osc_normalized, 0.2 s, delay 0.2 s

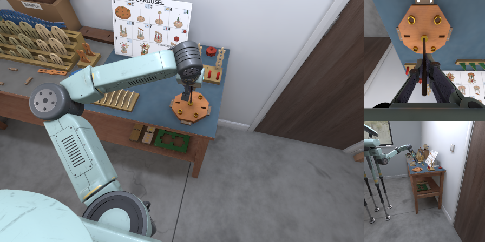R 731 -54 990, 42 0 -91, 0 100 0, 6. Base. Camera 253 -129 1541, 50 12 -86, 24 -97 0

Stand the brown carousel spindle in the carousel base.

[0.001, 0.000, -0.007, 0.000, 0.000, 0.000, 1.00, 0.000, 0.000, 0.000]
